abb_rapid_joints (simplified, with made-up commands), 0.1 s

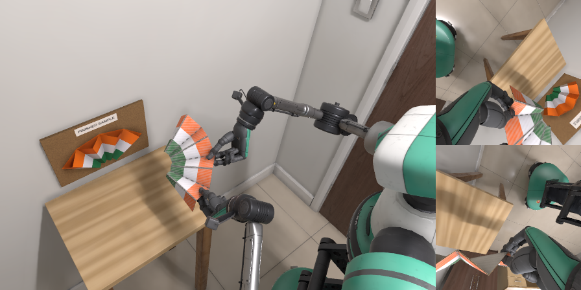R joints 68 36 -45 104 -98 83 8, 548 -26 262, 52 80 -29, -38 -8 -92, 0, tips 15 40 124, 25 50 125, 7 50 125, -10 43 56, -22 42 51. L joints 56 46 -50 130 -140 80 29, 525 73 226, 84 -52 -15, 3 -23 97, 0, tips 16 -42 123, 25 -52 125, 7 -52 125, -10 -41 57, -21 -40 52. Torso joints 233. Base. Camera 292 558 1002, 26 -63 -73, -90 -44 6
T_ROB_R: MoveAbsJ [68.1,36.3,-44.6,103.6,-97.6,83.1,7.5], v10, fine, tool0;
T_ROB_R: g_MoveTo 0.0;
T_ROB_R: Set_thumb [15.2,39.9,123.7];
T_ROB_R: Set_index [24.8,50.0,125.3];
T_ROB_R: Set_middle [6.6,50.0,125.2];
T_ROB_R: Set_ring [-10.3,42.8,56.1];
T_ROB_R: Set_little [-21.9,41.6,50.6];
T_ROB_L: MoveAbsJ [56.0,46.2,-50.0,129.9,-139.8,79.7,28.8], v10, fine, tool0;
T_ROB_L: g_MoveTo 0.0;
T_ROB_L: Set_thumb [16.0,-41.7,123.4];
T_ROB_L: Set_index [24.5,-52.0,124.8];
T_ROB_L: Set_middle [7.3,-51.7,124.5];
T_ROB_L: Set_ring [-9.6,-40.8,57.4];
T_ROB_L: Set_little [-21.2,-40.1,52.4];
Set_torso [233.0];
Set_base [0.0,0.0,0.0];

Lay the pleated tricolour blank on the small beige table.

T_ROB_R: Set_thumb [19.8,71.1,107.6];
T_ROB_R: Set_index [19.6,36.1,118.3];
T_ROB_R: Set_middle [3.8,31.4,112.9];
T_ROB_R: Set_ring [-10.6,42.2,56.0];
T_ROB_R: Set_little [-21.3,40.8,51.0];
T_ROB_L: MoveAbsJ [55.9,46.3,-50.0,129.9,-139.8,79.6,28.8], v10, fine, tool0;
T_ROB_L: Set_thumb [19.9,-73.1,105.7];
T_ROB_L: Set_index [19.3,-36.1,116.9];
T_ROB_L: Set_middle [4.5,-35.6,114.7];
T_ROB_L: Set_ring [-10.1,-41.5,56.7];
T_ROB_L: Set_little [-21.0,-40.5,51.7];
Set_base [0.0,-0.1,0.0];
